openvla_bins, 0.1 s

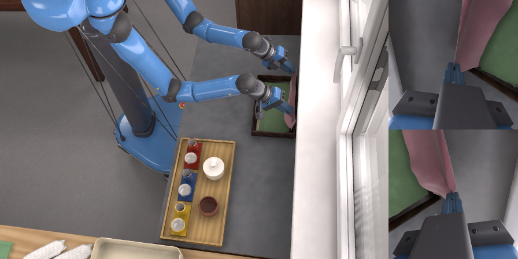R 364 -75 1576, 80 41 45, 59 -32 -74, 2. L 397 -245 1675, 79 42 45, -59 32 74, 2. Base. Camera 1479, -14 -52 -84

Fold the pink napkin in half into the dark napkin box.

129 130 129 128 128 128 10 129 130 129 128 130 127 10 128 128 128
